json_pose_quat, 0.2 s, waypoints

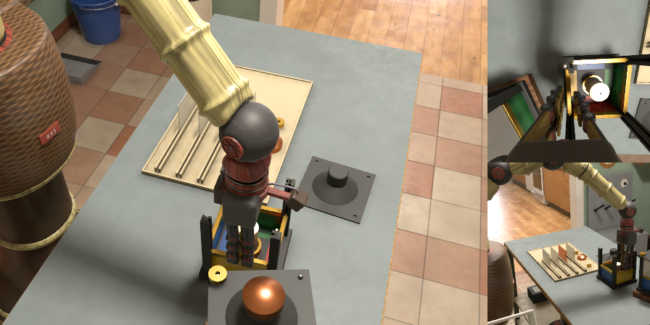R 741 -96 109, -1 -1 -100, -23 97 -1, 19. Base. Camera 977 -569 881, -31 62 -72, 88 47 2
{"arm": {"position": [0.741, -0.096, 0.109], "rotation": [0.004, 0.117, -0.993, 0.003], "gripper": 0.019}, "base": [0.000, 0.000, 0.000]}

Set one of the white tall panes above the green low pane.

{"arm": {"position": [0.741, -0.095, 0.148], "rotation": [0.003, 0.116, -0.993, 0.003]}}
